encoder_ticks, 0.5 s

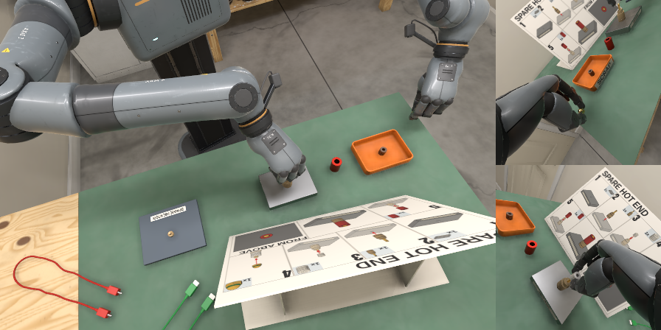R joints 89 48 -82 100 -122 64 -109, 563 21 94, 5 1 -100, 98 17 5, 2, tips 16 32 123, 24 58 125, 6 45 64, -14 43 56. L joints 50 90 -63 94 122 -42 -43, 582 397 41, 3 -4 -100, -72 69 -5, 1, tips 17 -34 123, 24 -58 125, 6 -45 65, -14 -43 58. Torso joints 622. Base. Camera 782 -133 653, -45 14 -88, 50 86 -11
3059,2589,1113,3186,661,2777,813,2,16,32,123,24,58,125,6,45,64,-14,43,56,2621,3070,1337,3114,3441,1569,1558,1,17,-34,123,24,-58,125,6,-45,65,-14,-43,58,622,0,0,2048

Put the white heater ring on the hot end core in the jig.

3053,2585,1109,3181,653,2770,815,0,19,43,120,24,48,121,6,45,64,-13,43,56,2621,3069,1336,3113,3440,1568,1558,0,18,-40,121,24,-52,123,6,-45,65,-14,-43,57,622,0,0,2048
